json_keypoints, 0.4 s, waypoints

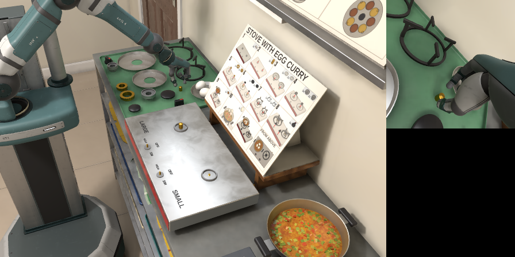R -34 625 44, 0 0 -100, -12 99 0, 15, tips 15 26 125, 16 68 125, 6 43 74. Base. Camera 1222 179 887, -72 29 -63, 37 93 0
{"arm": {"points": [-33.6, 625.1, 164.2, -31.6, 608.0, 44.1, -35.9, 642.4, 44.2], "thumb": [15.3, 25.9, 124.7], "index": [15.6, 67.7, 125.4], "middle": [6.2, 43.4, 74.4]}, "base": [0.0, 0.0, 0.000]}

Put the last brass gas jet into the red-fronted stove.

{"arm": {"points": [-33.4, 625.1, 144.6, -31.4, 608.1, 24.6, -35.6, 642.5, 24.6], "thumb": [15.4, 25.8, 124.7], "index": [15.5, 68.0, 125.4], "middle": [6.6, 43.8, 74.1]}}
